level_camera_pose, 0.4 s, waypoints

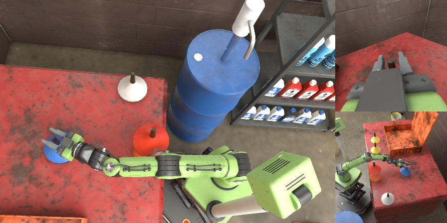R -324 1092 323, -89 17 42, 42 0 91, 41. Camera 1227, 11 92 38, 99 -12 0
R419773331411517542542500591041

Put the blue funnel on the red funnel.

R419772331411517542542500591001
